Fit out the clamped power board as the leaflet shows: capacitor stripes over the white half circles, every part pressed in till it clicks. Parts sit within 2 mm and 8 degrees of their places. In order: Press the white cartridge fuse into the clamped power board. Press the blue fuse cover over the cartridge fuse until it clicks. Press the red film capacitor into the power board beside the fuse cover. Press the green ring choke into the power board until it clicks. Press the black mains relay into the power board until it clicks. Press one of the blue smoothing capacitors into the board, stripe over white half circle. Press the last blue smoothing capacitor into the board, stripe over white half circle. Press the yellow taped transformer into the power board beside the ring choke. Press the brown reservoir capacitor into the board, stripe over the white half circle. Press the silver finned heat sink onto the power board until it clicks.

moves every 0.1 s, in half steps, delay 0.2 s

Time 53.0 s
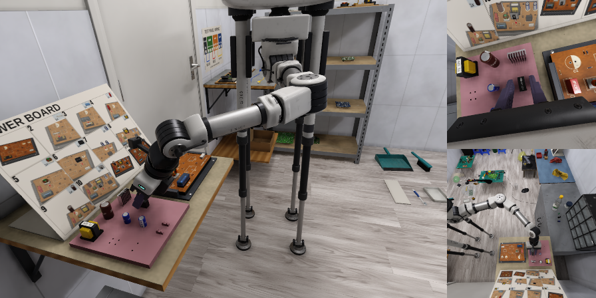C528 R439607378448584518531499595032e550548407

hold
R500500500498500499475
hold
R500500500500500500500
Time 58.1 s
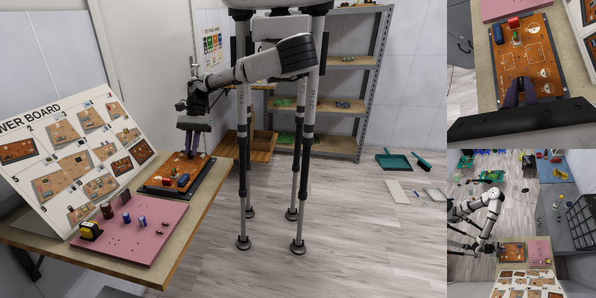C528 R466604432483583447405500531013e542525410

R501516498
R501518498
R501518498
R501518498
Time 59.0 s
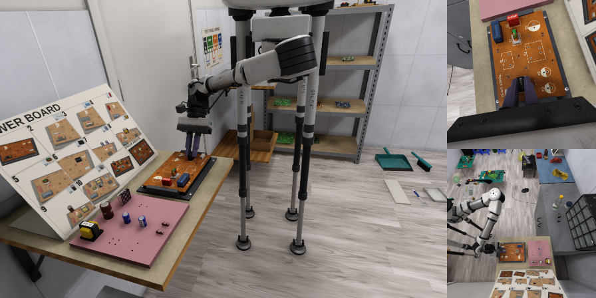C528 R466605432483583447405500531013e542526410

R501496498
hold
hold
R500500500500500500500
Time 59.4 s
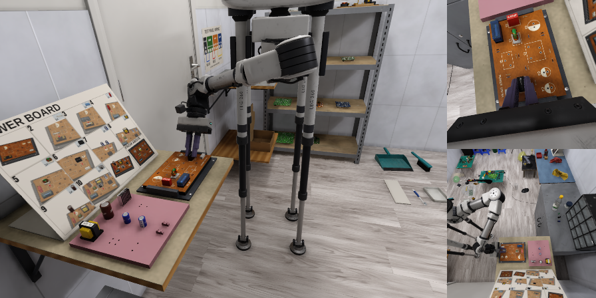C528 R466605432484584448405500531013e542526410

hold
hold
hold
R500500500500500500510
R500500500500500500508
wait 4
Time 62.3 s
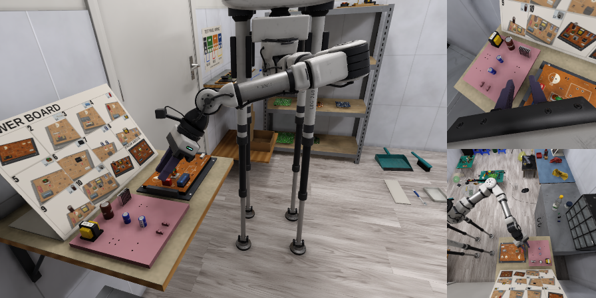C528 R451593385438575478467500594032e575532412

R479512431498538506500
R483518438498538506500
R484524450500536506500
R488526462500530506500
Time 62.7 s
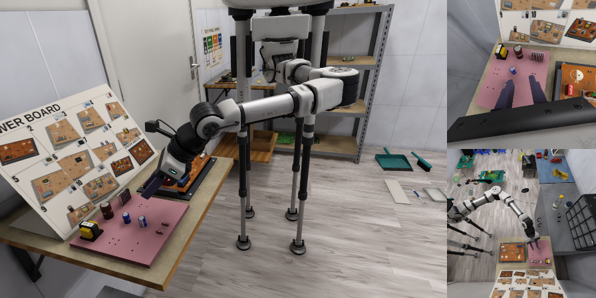C528 R446594369431572497495499600032e569548409

R491522475498520504500
R497514486499512502500
R498508495
R499504497500502500500
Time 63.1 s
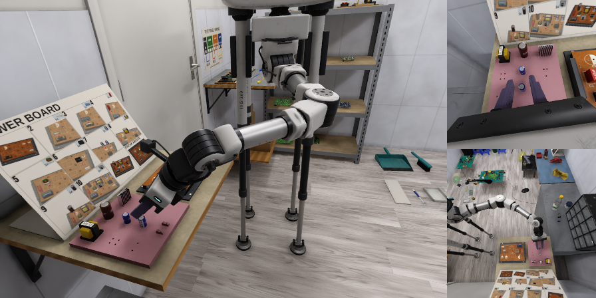C528 R444599361429569512517500599032e558559408

hold
R500500500
hold
hold
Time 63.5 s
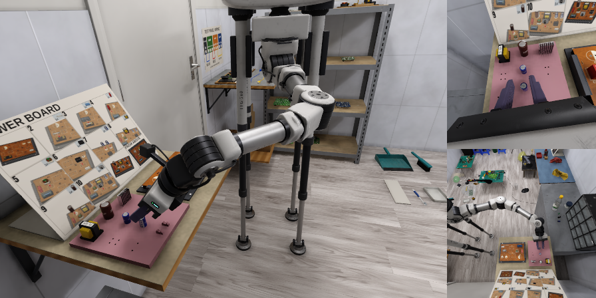C528 R443600360429569515520499598032e556560408

R499506502
R497512501
R497518501
R500522500
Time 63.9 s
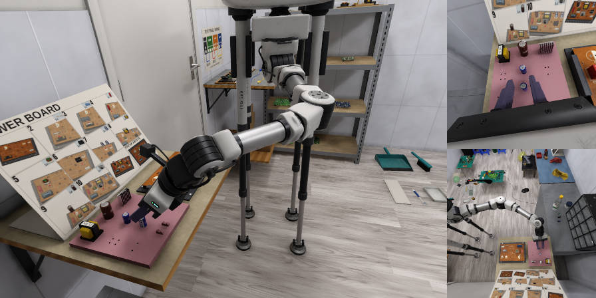C528 R443601360429569514520500598032e556560408

R500520500
R500516500
R499510502
R500508500
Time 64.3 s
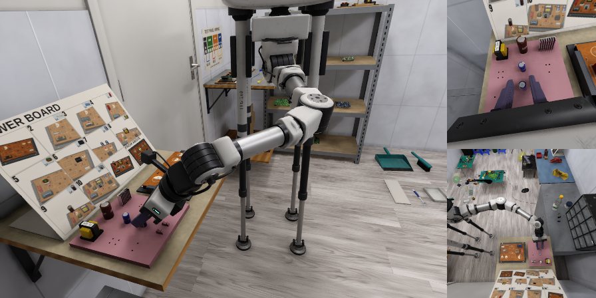C528 R443605360429569514520500598032e555562408

hold
hold
R500498500500500500476
hold
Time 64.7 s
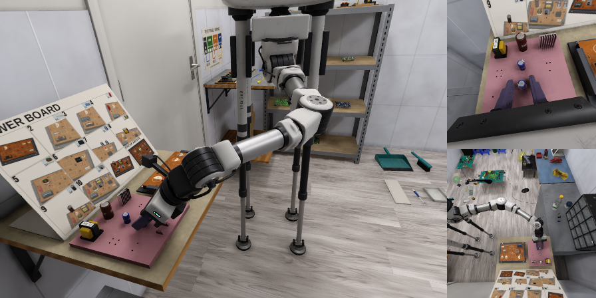C528 R443607360429569514520500598032e555563408

hold
hold
hold
hold
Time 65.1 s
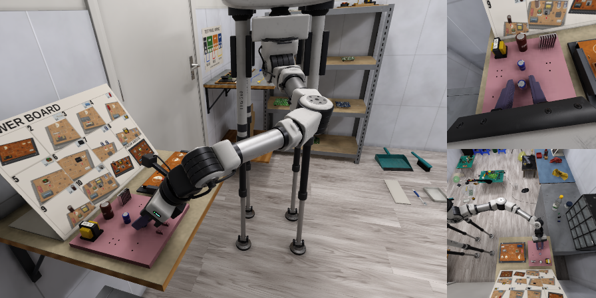C528 R443606360429569514520500598023e555563408

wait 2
R500492500
R499484502500498500500
R501472509500492500500
R503462519500484500500
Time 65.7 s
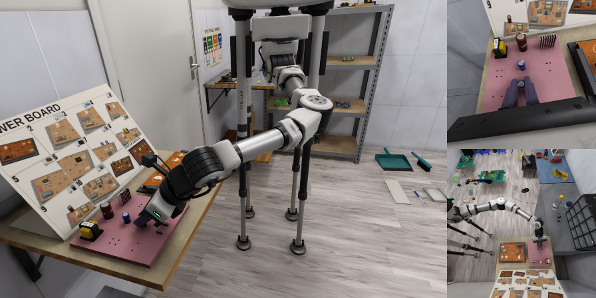C528 R443606360429569514520500598014e555563408

R504456532500476500500
R504456547500470500500
R505464565500466500500
R509474577500464500500
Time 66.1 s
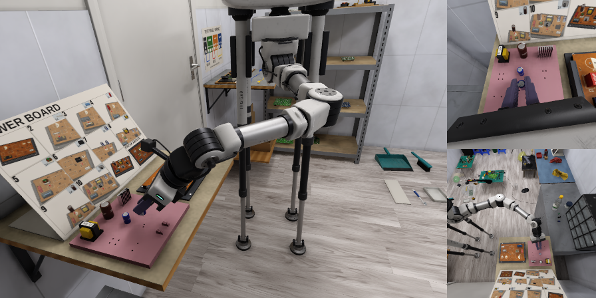C528 R443598364428569506508500600014e562557408

R508486584500466500500
R509496586502466501500e518420514
R509502586502466501500e513460510
R509502582502464501500e506496502
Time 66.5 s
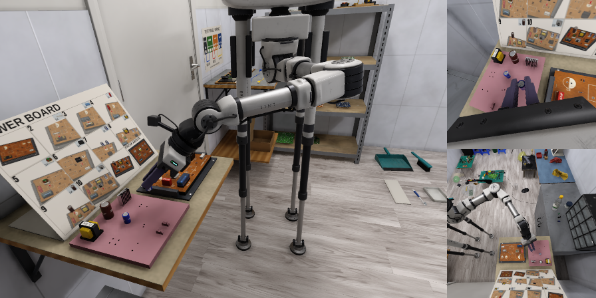C528 R445592380429569487482501598014e573538411

R508500579502464501500
R507500581500464500500
R509500582500462500500
R509502582500462500500
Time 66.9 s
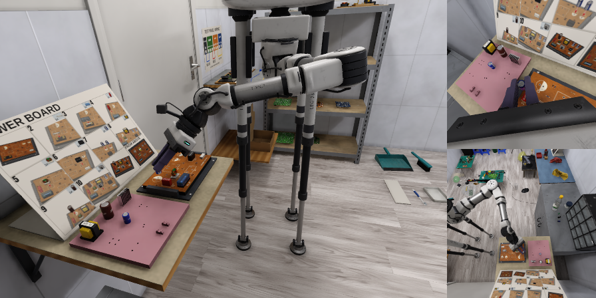C528 R447593398434569470458500591014e574535411

R509506582500464500500e426510486
R508512579500464500500e412506487
R508520573501464498500
R508528564501464498500
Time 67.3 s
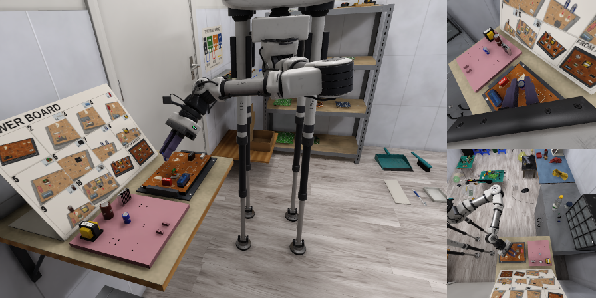C528 R449593416444568453435500576014e564539408

R507528551501470498500
R504524536500478500500
R502518520500486500500
R502512512501492498500
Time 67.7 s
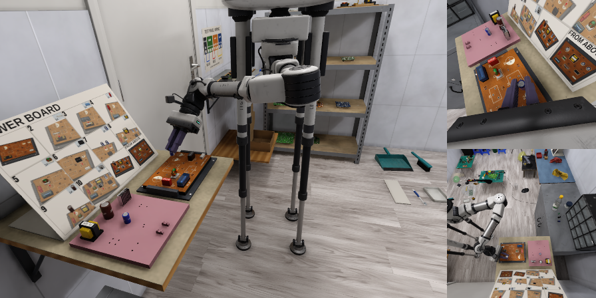C528 R450597430458568441419500558014e544543407

hold
R501502503
hold
hold
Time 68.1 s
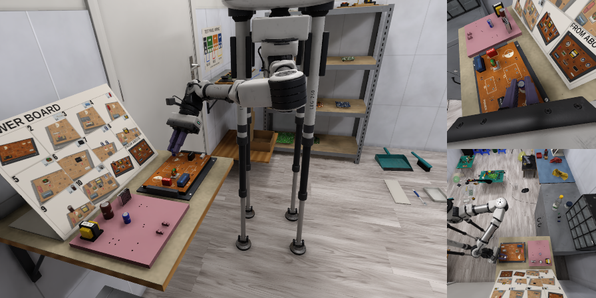C528 R451600433462569438415501552014e537546407

hold
R501504498
R501508498
R503508499500498500500
R502508501
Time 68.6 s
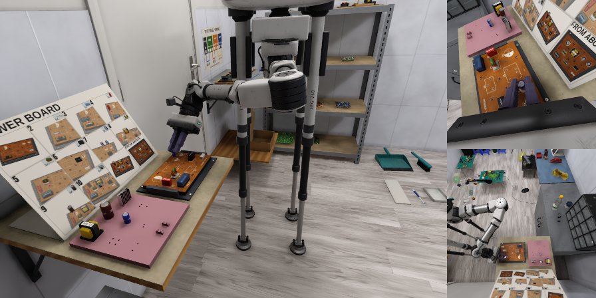C528 R451601433462569438415501552014e537546407

R500510500
R500510500
R500508500
R500510500
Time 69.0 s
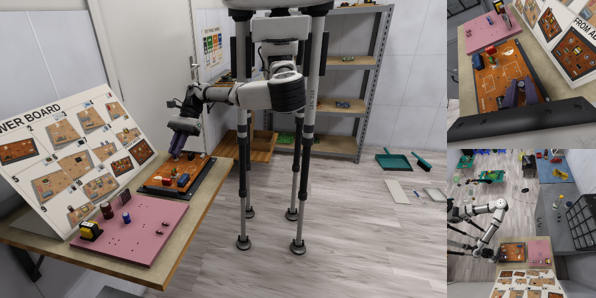C528 R451602433463569437414501552014e537547407

R500512500
R500516500
R500518500
R500518500
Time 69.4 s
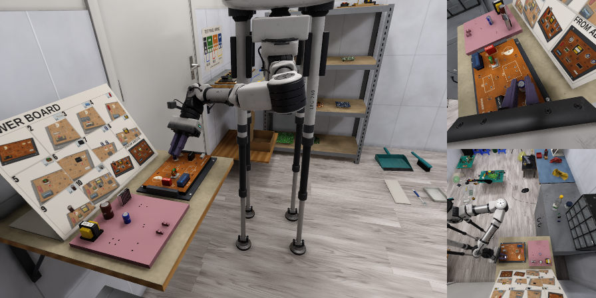C528 R451603433462568437414500552014e537547407

R500516500
hold
R501512498
R500506500
R500502500
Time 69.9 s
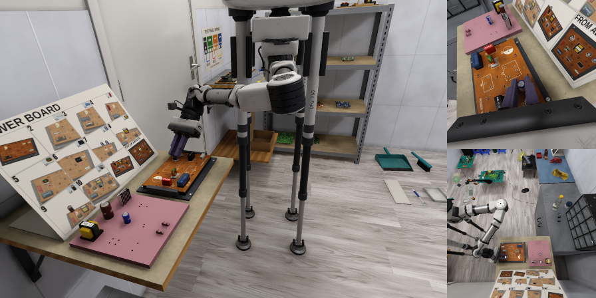C528 R451604433462567437414500552014e537548407

R500498500
hold
hold
R500498500499500502510
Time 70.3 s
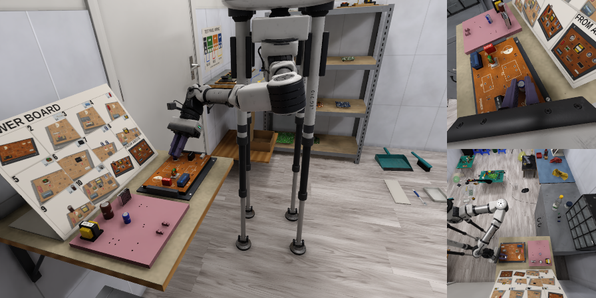C528 R451604433463569438414501552014e537548407

R500498500499500502509
hold
hold
R500496500
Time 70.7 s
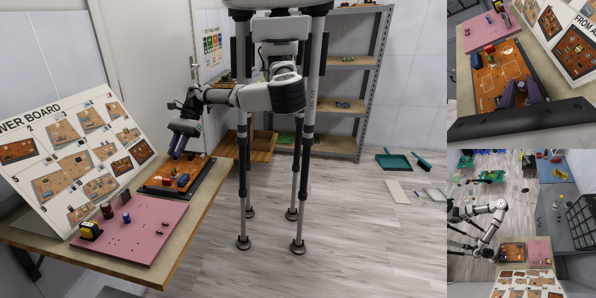C528 R451603433462568438414500552024e537548407

R500488500
R500478496500498500500
R497468486500492500500e497470501
R493466471500486500500e489444506
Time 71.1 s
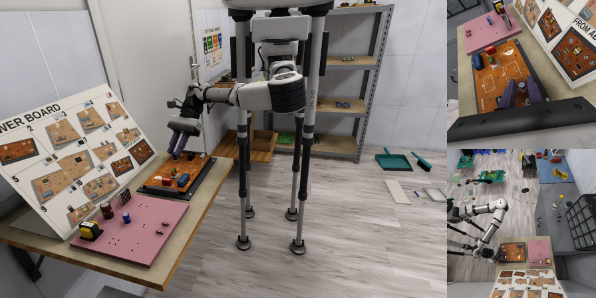C528 R451602433462568437414500552023e537547407

R487468453500478500500e490450504
R484476435500474500500
R480484420500474500500
R477492410500474500503
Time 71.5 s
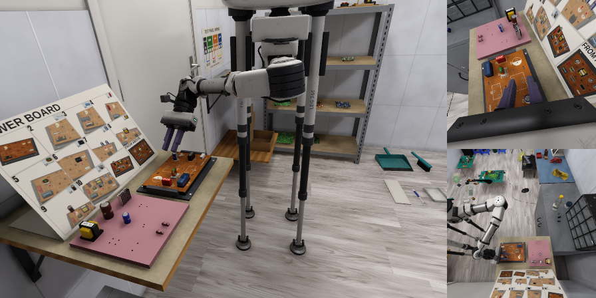C528 R449595425471568433408500540023e536539408

R478496408500474500500
R478498408500474500500
R478500408500474500500
R478500408499474502500
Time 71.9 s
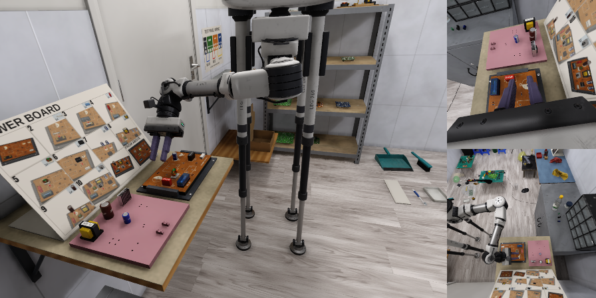C528 R445593405485568429402501521025e534539408

R478500408497474501500
R478502408498474499500
R477504410500474500500
R477510415500474500500
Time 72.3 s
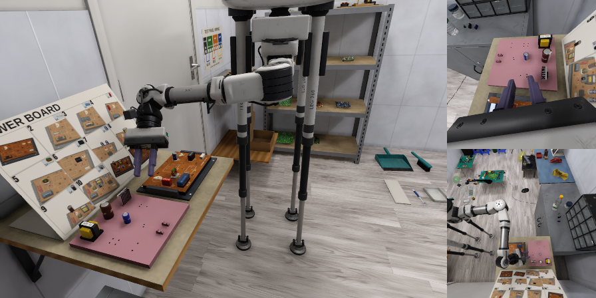C528 R440593385499568427400501502026e529540409

R481516422499476502500
R485520437497478501500
R489522454498482499500
R493520471500488500500
